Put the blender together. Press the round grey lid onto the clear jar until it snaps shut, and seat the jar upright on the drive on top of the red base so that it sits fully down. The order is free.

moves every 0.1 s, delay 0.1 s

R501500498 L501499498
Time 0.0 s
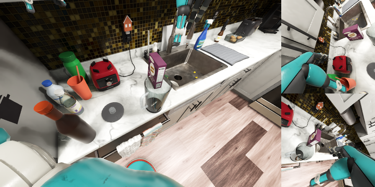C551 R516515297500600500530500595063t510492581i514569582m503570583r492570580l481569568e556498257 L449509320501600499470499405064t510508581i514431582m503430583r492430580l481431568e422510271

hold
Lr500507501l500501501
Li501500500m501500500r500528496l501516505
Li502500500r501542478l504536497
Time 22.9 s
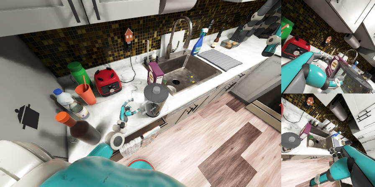C551 R545515289500600500530500595063t510492581i514569582m503570583r492570580l481569568e577510249 L492593307582493557557510419046t510497582i516441583m504441583r494474544l486474540e445583232

L501516495504485488500
L503517495504485489500
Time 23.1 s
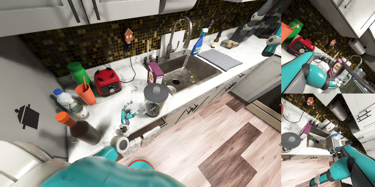C551 R545515289500600500530500595063t510492581i514569582m503570583r492570580l481569568e577510249 L492596307574484565567506426046t510497582i516441583m504441583r494474544l486474540e449584233

L504516496504486490500
L504512497503489492500
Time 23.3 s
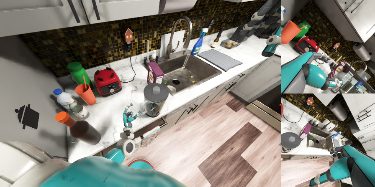C551 R545515289500600500530500595063t510492581i514569582m503570583r492570580l481569568e576510249 L492600306565476572575503434046t510497582i516441583m504441583r494474544l486474540e454586234

L503507498502493494500
L501503498
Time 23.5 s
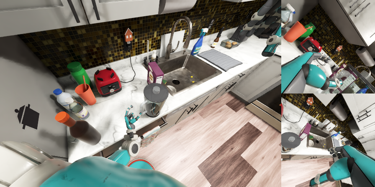C551 R545515289500600500530500595063t510492581i514569582m503570583r492570580l481569568e576510249 L493602306558472576579500439046t510497582i516441583m504441583r494474544l486474540e459586235

hold
hold
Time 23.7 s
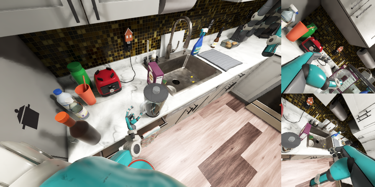C551 R545515289500600500530500595063t510492581i514569582m503570583r492570580l481569568e576510249 L494603305557470577580499440046t510497582i516441583m504441583r494474544l486474540e461587236

hold
hold
L503500503t500496500i500504500m500505500
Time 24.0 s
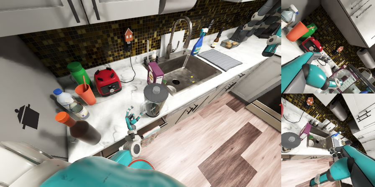C551 R545515289500600500530500595063t510492581i514569582m503570583r492570580l481569568e576510249 L494603305557470577580499440046t510497582i516441583m504441583r494474544l486474540e461587236

L508501507501500501500
L513501511t500496500i500504500
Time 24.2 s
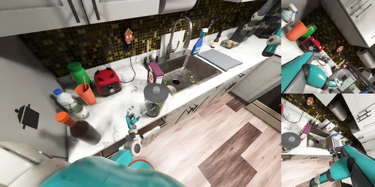C551 R545515289500600500530500595063t510492581i514569582m503570583r492570580l481569568e576510249 L495603307557470577580499440043t510496582i516443583m504443583r494474544l486474540e462587236

L515500513t500496500i500504500m500506500
L514499511t500496500i500505500
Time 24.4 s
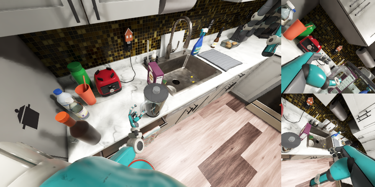C551 R545515289500600500530500595063t510492581i514569582m503570583r492570580l481569568e576510249 L497603308557470577580500440039t510494582i516445583m504445583r494474544l486474540e464587239

L510499508t500496500i500505500m500506500
L505499504t500496500i500505500m500506500
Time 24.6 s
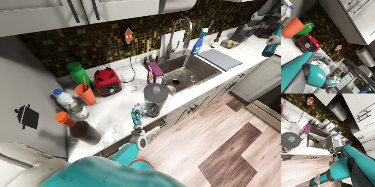C551 R545515289500600500530500595063t510492581i514569582m503570583r492570580l481569568e576510249 L501603311557470577580500440032t510491582i516448583m504450583r494474544l486474540e467587242

Lt500496500i500506500m500506500
Lt500496500i500506500m500506500
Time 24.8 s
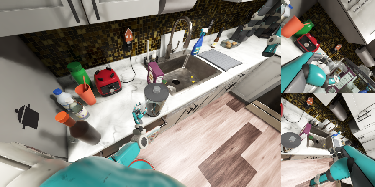C551 R545515289500600500530500595063t510492581i514569582m503570583r492570580l481569568e576510249 L502603312557470577580500440027t510489582i516451583m504453583r494474543l486474540e469587243

Lt500495500i500506500m500506500
Lt500495500i500506500m500506500
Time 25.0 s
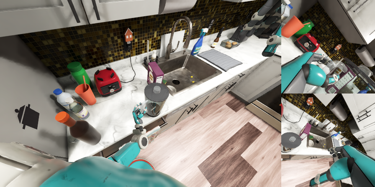C551 R545515289500600500530500595063t510492581i514569582m503570583r492570580l481569568e576510249 L502603312557470577580500440021t510487582i516455583m504457583r494474543l486474540e469587243

Lt500495500i500506500m500506500
Lt500495500i500506500m500506500
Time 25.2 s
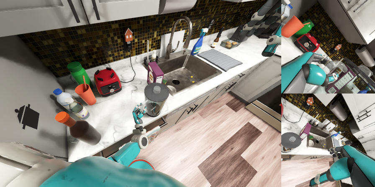C551 R545515289500600500530500595063t510492581i514569582m503570583r492570580l481569568e576510249 L502603312557470577580500440015t510484582i516458583m504460583r494474543l486474540e469587243

Lt500495500i500502500m500506500
Lt500494500i500501499m500505499
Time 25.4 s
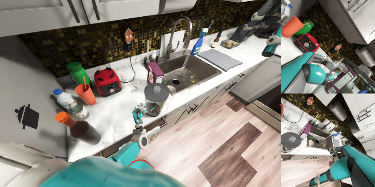C551 R545515289500600500530500595063t510492581i514569582m503570583r492570580l481569568e576510249 L502603312557470577580500440009t510481582i516461584m504464583r494474543l486474540e469587243

Lt500494500
Lt500494499
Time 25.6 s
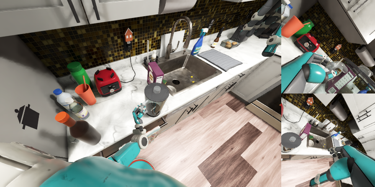C551 R545515289500600500530500595063t510492581i514569582m503570583r492570580l481569568e576510249 L502603312557470577580500440006t510479582i516461583m504466583r494474543l486474540e469587243

Lt501490496i499507498m499505497
Lt503475487i497515494m498513492r500500499l500500498
Lt506465473i495522488m497519485r500500498l501500498
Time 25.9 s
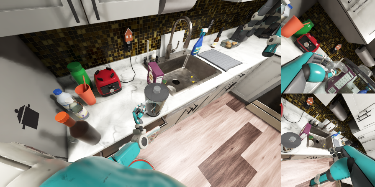C551 R545515289500600500530500595063t510492581i514569582m503570583r492570580l481569568e576510249 L502603312557471577580500440002t510476582i516461583m504467583r494474543l486474540e468587243

Lt507464470i495522487m497519485
Li495520488m498516487r500500498l501500498
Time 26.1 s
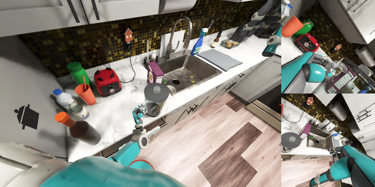C551 R545515289500600500530500595063t510492581i514569582m503570583r492570580l481569568e576510248 L502603312557471577580500440000t510475582i516464582m504470581r494473542l486474538e468587243

Lm498514490r500500499
L498497499i496518489r500500499e497501503
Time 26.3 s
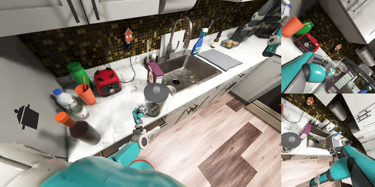C551 R545515289500600500530500595063t510492581i514569582m503570583r492570580l481569568e576510248 L502603312557471577580501440000t511474581i515465582m504472580r494472540l486474537e468587243

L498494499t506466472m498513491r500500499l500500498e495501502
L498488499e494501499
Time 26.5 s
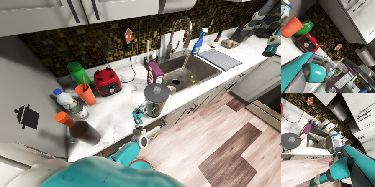C551 R545515289500600500530500595063t510492581i514569582m503570583r492570580l481569568e576510248 L501603312557471577580501440000t510474581i515465582m504472580r493471539l487474536e468587243

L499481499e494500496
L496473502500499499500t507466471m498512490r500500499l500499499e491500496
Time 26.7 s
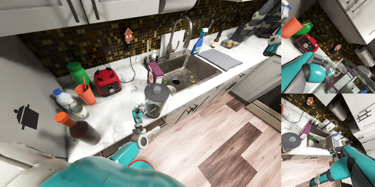C551 R545515289500600500530500595063t510492581i514569582m503570583r492570580l481569568e576510248 L501600312557471577580501440000t510474581i515465582m504473580r494471538l486474535e466587242

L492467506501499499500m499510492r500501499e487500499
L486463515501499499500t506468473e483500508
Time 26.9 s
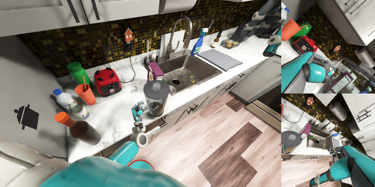C551 R545515289500600500530500595063t510492581i514569582m503570583r492570580l481569568e576510248 L501595313557472577581501441000t511472580i515467581m503475579r494471537l486474534e464587241

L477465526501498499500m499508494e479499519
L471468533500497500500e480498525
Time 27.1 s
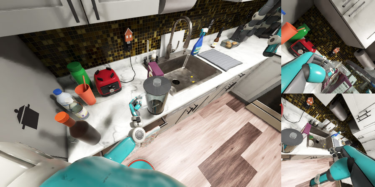C551 R545515289500600500530500595063t510492581i514569582m503570583r492570580l481569568e576510248 L498587317557472578581501441000t511473580i515467581m503475579r494471536l486473534e460587242

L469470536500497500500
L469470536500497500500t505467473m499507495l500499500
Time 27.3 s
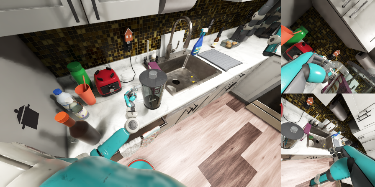C551 R545515289500600500530500595063t510492581i514569582m503570583r492570580l481569568e576510248 L492581325556474579582502443000t511473580i515467581m503475579r494471536l486473534e456587246

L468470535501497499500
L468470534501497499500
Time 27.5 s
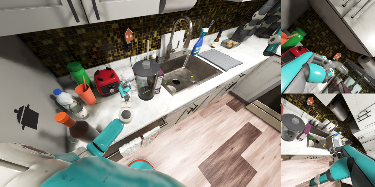C551 R545515289500600500530500595063t510492581i514569582m503570583r492570580l481569568e576510248 L485575332554474580583503444000t510473580i515467581m503475579r494471536l486473534e454586250

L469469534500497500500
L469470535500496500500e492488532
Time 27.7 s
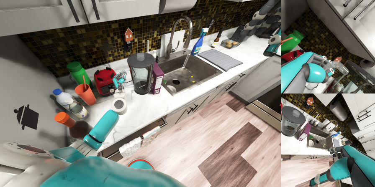C551 R545515289500600500530500595063t510492581i514569582m503570583r492570580l481569568e576510248 L479569340553474581584503446000t510473580i515467581m503475579r494471536l486473534e452585255

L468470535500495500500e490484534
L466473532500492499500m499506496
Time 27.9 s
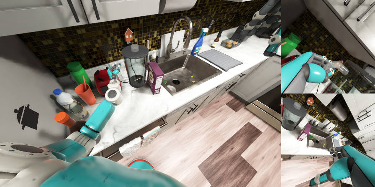C551 R545515289500600500530500595063t510492581i514569582m503570583r492570580l481569568e576510248 L472563348551475582585504448000t510473580i515467581m503475579r494471536l486473534e450582261

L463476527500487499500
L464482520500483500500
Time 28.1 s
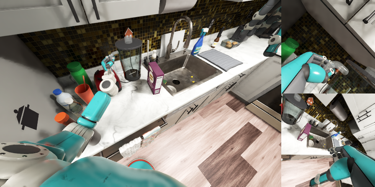C551 R545515289500600500530500595063t510492581i514569582m503570583r492570580l481569568e577510248 L465558355546476586589504454000t510473580i515467581m503474579r494471536l486473534e448579267

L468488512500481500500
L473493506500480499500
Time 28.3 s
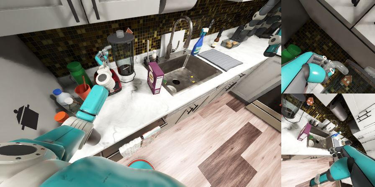C551 R545515288500600500530500595063t510492581i514569582m503570583r492570580l481569568e577510248 L457555359534477591594505466000t510473580i515467581m503474579r494471536l486473534e448576271

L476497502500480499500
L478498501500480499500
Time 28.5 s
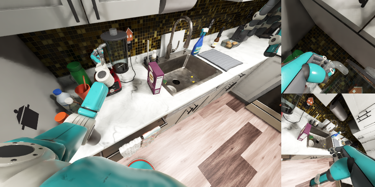C551 R545515288500600500530500595063t510492581i514569582m503570583r492570580l481569568e577510248 L451554361521478595598505480000t510473580i515467581m503474579r494471536l486473534e450575274

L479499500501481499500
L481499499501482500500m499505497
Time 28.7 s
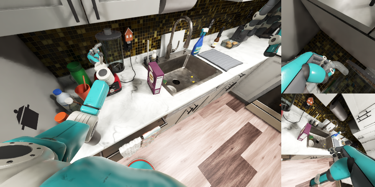C551 R545515289500600500530500595063t510492581i514569582m503570583r492570580l481569568e577510248 L446555362507479597600505494000t510473580i515467581m503474579r494471536l486473534e452574276

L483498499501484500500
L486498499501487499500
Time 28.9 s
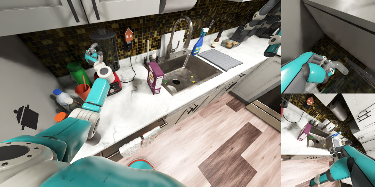C551 R545515288500600500530500595063t510492581i514569582m503570583r492570580l481569568e577510247 L442555362498479598600506504000t510473580i515467581m503474579r494471536l486473534e454573278

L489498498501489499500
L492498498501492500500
